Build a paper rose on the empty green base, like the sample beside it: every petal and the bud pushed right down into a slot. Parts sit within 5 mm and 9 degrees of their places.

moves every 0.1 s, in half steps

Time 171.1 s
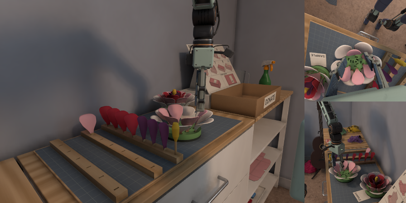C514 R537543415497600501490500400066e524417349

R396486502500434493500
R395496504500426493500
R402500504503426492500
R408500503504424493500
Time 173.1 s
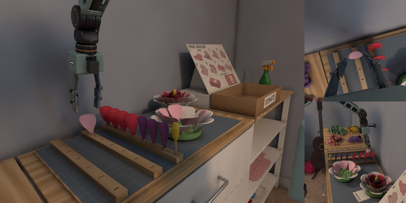C514 R441543417484597516570500571066e507436349

R498502499
hold
hold
hold
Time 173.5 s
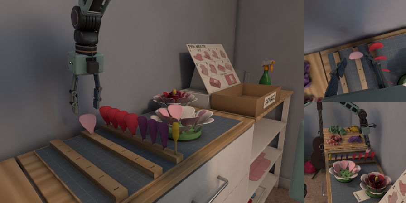C514 R441544416483597516570500571066e507435349

R497522505500500500510
R495542508
R495548508
R496538507
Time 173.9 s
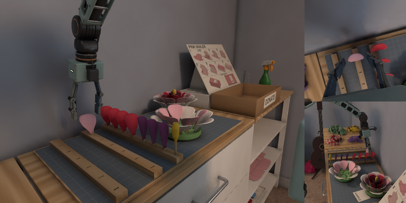C514 R440551418483597516570500571076e505440351

R495522504
hold
R500500500
hold
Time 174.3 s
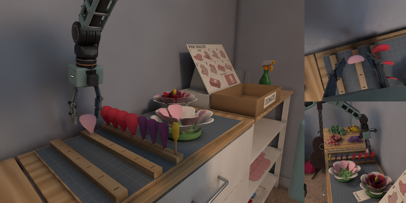C514 R439553418483597516570500571076e505443352

R500500500500500500476
R500500500
hold
hold
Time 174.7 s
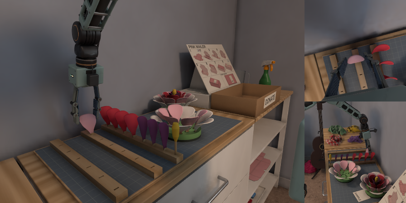C514 R439553418483597516570500571061e505443352

hold
hold
hold
R500498500
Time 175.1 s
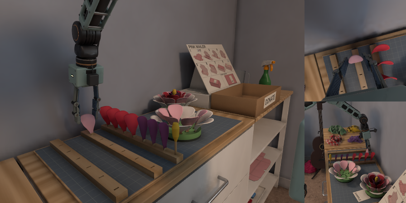C514 R439553418483597516570500571054e505442352

R500496500
hold
hold
hold
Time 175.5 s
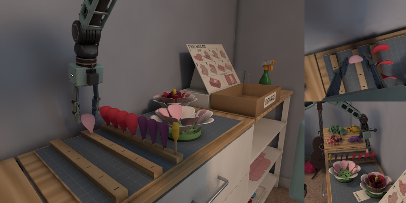C514 R439553418483597516570500571053e505442352

R500482500
R502460501500502500500
R509428501500508500500
R522410502500518500500
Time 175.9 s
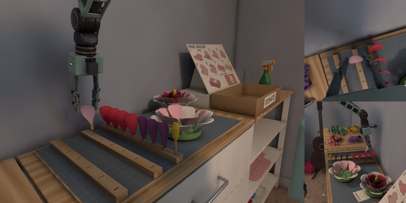C514 R440544418483597517572500570053e507437350

R550408508500528500500
R576420511501536498500
R597448512501544498500
R610468514500550500500
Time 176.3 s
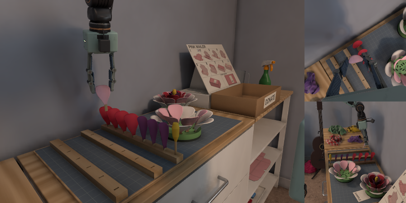C514 R458527421489597522590500544053e514423343

R612488515500552500500
R612496518501552498500
R612500515501554498500
R612500515501556498500
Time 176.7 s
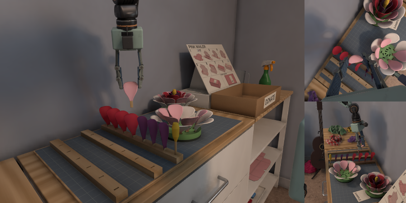C514 R480526424496597525599501511053e519416339

R613500513501556498500e501492487
R612500515501556498500
R609500515501554498500
R613502516501552498500
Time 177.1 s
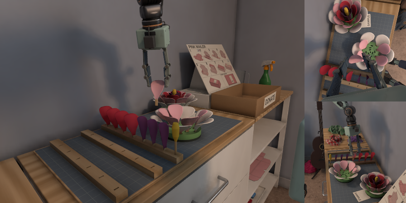C514 R507526428508597524593501464053e521414338

R616506515501550498500
R616514515499548497500
R606534513499540497500
R592552512501532498500
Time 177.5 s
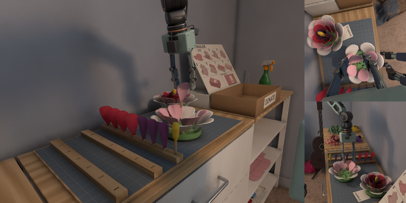C514 R531531431516597520577501436053e522415342

R562562507501522498500
R530562505501512498500
R509548501
R501526498
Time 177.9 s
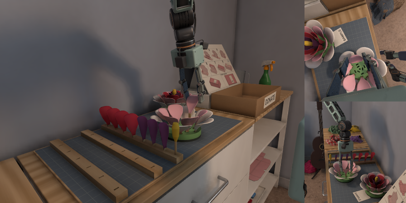C514 R538543432518596519571500430053e521420349

R500510500
hold
R497500501
hold
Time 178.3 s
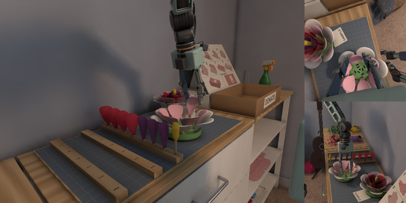C514 R538543432518596519571501430053e520421350

hold
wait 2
R495508497
R490518494
R493518496
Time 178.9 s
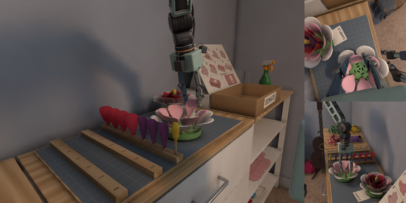C514 R536546431518596519571500430053e519422350

R498512499
R503508499
R502510501
R500510500
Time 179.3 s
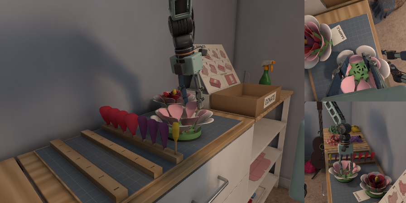C514 R537548431518596519571500430053e519423351

R500512500499500502500
R505520503496500507500
R507524507492500512500
R506516506494500510500
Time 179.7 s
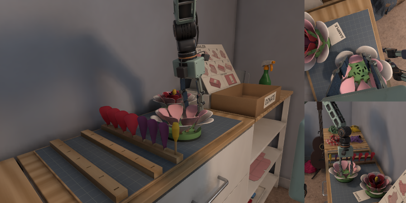C514 R538552432513598516571502430053e522424356

R502506501
hold
hold
R501502498500500500513
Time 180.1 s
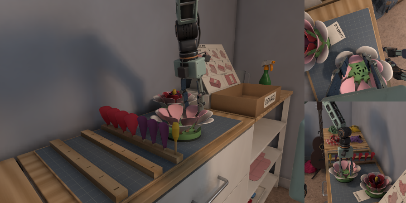C514 R538552432512598515571502430053e524424357

hold
R500500500
hold
R501490503
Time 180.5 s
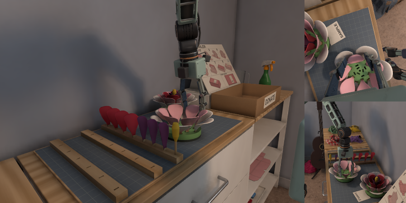C514 R538552432512598515571502430066e524424357

R506476506
R496458502497490501500
R473444490496474502500
R446448480496458502500
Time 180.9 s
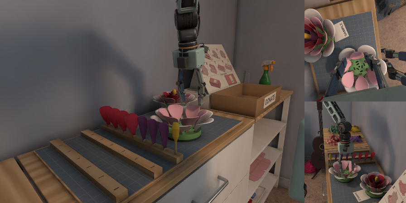C514 R534542431509598515580502439066e527419354

R424468470493444503500
R412486467492436502500
R415496466492432502500
R416498465491428503500
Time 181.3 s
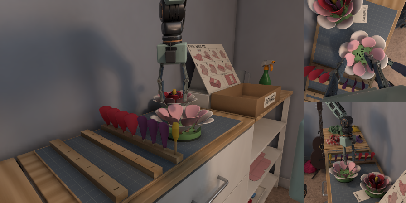C514 R516540424501599512599500484066e529414350

R421498468490430501500
R420500470491430499500
R418502469489430498500
R416502467489432498500
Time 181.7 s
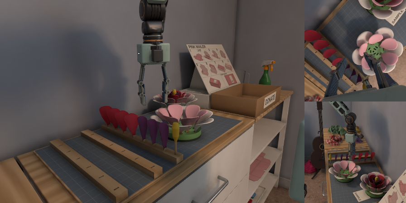C514 R498539417498600505593500537066e529415351

R413502465492434497500e475520503
R417506466494444498500e471520498
R429506471497458498500
R453508481498474499500
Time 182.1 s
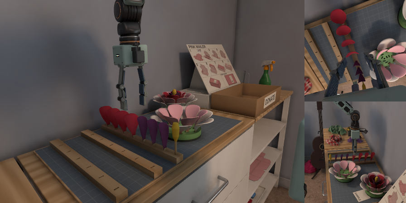C514 R482540410500600501572500569066e523419351

R473510490498488499500
R489510495
hold
hold
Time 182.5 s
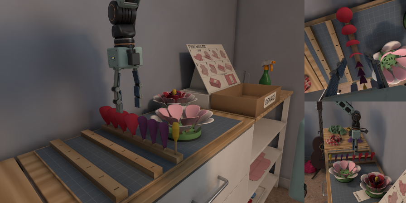C514 R479542409500600500570500571066e521421351

hold
hold
hold
R502520501500500500506
R502542504
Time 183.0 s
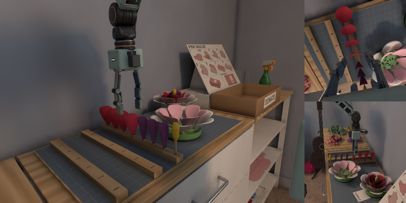C514 R480545409500600500570500571071e521422351

R502550501
R500540500
R501522498
hold
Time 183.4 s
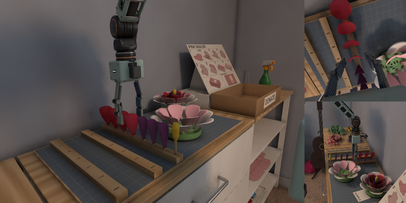C514 R480552409500600500570500571072e519426354

R500500500
hold
R500500500500500500478
hold
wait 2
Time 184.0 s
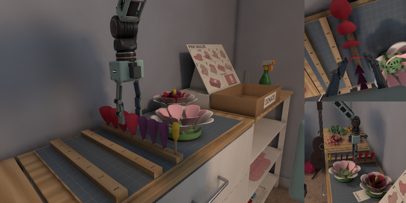C514 R480552409500600500570500571058e519426354

hold
hold
R499500502500500500493
hold
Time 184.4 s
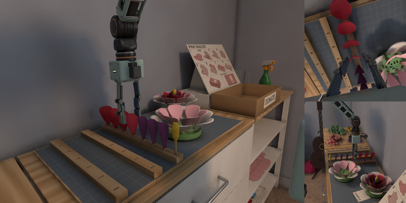C514 R480552409500600500570500571051e519426354

hold
R500498500
hold
R500496500
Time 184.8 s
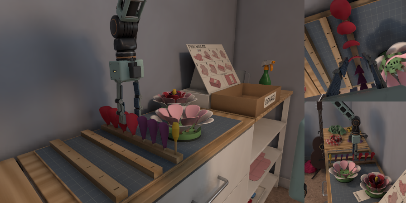C514 R480552409500600500570500571053e519426354

hold
hold
R500500500500500500490
hold
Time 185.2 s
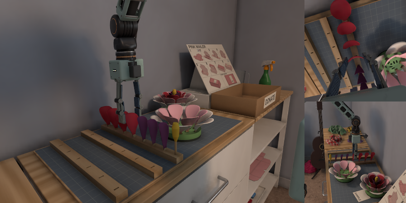C514 R480551409500600500570500571057e519426354

hold
hold
hold
R500484500
R502460501
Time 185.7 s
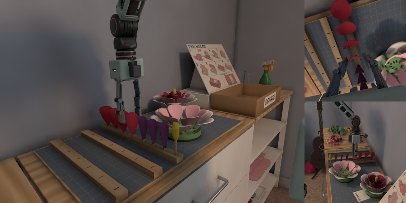C514 R480550409500600500570500571057e519425354

R508428503502496501500
R519408507500492500500
R546408520500488500500
R575424534499482502500
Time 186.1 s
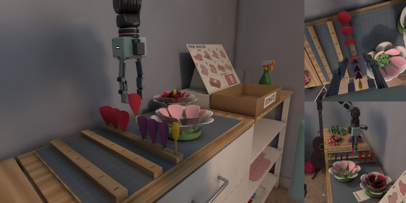C514 R485532411500600501566499575058e527415350

R596458543499480502500
R603488547502480501500
R602518544502480501500
R595540540502482501500
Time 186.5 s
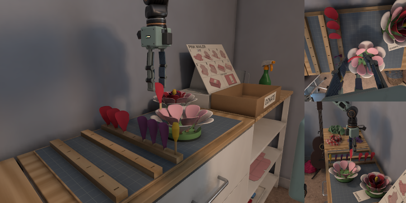C514 R506528421498600501554500584058e539411353

R563556528502490501500
R529562514500496500500
R509548504501498498500
R503528502
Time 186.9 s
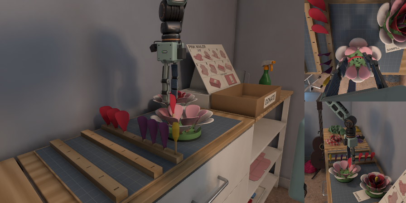C514 R515540425497600501549500587058e541415360

R500510500
hold
hold
hold
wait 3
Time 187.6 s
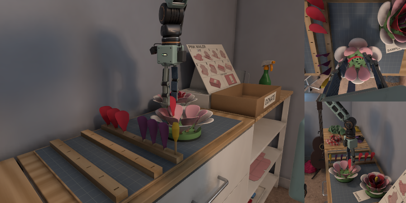C514 R515541425498600502549499587058e541415361

R506504494
R511508490
R509512494
R503514499
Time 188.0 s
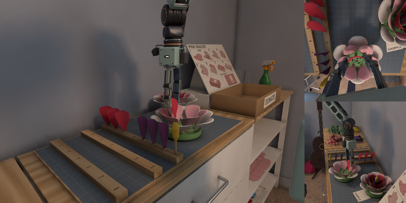C514 R517543424498600502549499587058e541415361

R498514503
R498510503
R499508502
R500508500
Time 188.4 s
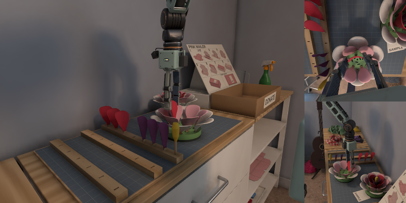C514 R517545425498600502549499587058e541416362

R500510500
R498512499498500499500
R495520504493500496500
R494524506491500492500
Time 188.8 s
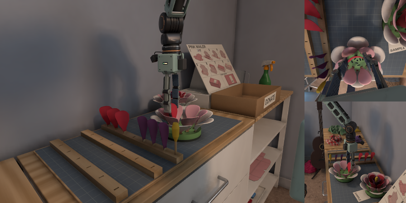C514 R516549425500600499549501587058e539419364

R495516504
R497504501498500499500
hold
R500502500
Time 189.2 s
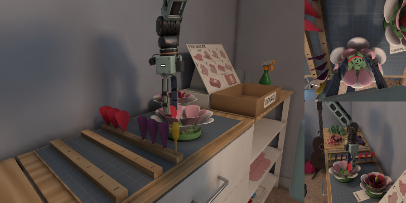C514 R516550425502600498549501587058e537422366

R500502500500502500510
R500502500500502500504
hold
hold
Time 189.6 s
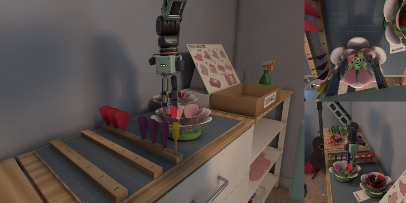C514 R516550425502600497550501587062e537422366

R499500502500500500500
R497484501
R492466502
R464452496502506501500
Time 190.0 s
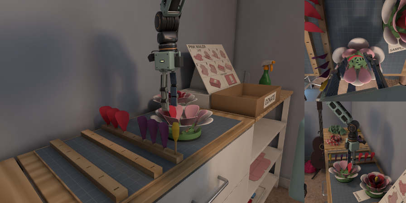C514 R514545426502600497551501586062e538420364

R431452489502512501500
R398468484502516501500e452506471
R383488482502520501500
R377500480503522499500
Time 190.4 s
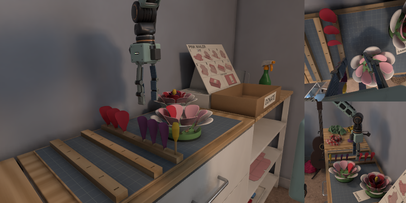C514 R492539422501600498561501579062e529421359

R383502482504522500500
R398506484503518502500
R420508487501512503500
R452510493
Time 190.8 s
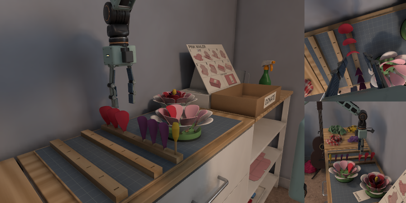C514 R472540419500600500570500571062e518428356

R476510496
R491508499502500501500
hold
hold
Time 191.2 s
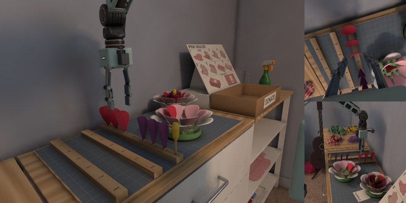C514 R470542418500600500570500571062e516430356

hold
hold
hold
R502520501500500500510
R502542501
